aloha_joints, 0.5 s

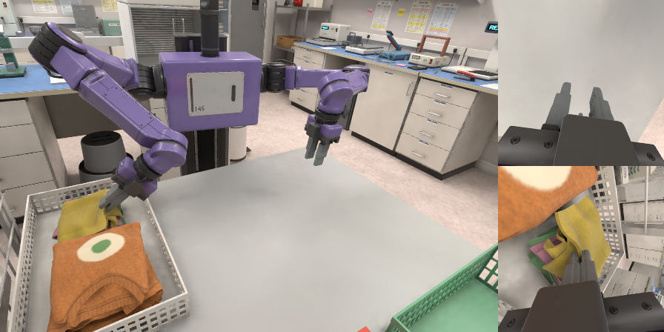R joints 129 37 34 114 -51 -121 107, 445 -358 870, -5 -76 -64, -5 -64 77, 5. L joints 99 59 90 113 -39 -116 12, 449 217 916, -7 -6 -100, -98 -16 8, 30. Torso joints 646. Base. Camera 1072 -247 1319, -80 32 -51, 35 94 5
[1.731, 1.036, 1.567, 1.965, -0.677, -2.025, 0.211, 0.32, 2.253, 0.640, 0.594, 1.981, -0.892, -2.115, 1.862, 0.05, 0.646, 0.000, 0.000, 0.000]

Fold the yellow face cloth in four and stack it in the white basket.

[1.732, 1.036, 1.567, 1.965, -0.676, -2.025, 0.211, 0.32, 2.259, 0.661, 0.608, 1.996, -0.890, -2.143, 1.861, 0.00, 0.646, 0.000, 0.000, 0.000]
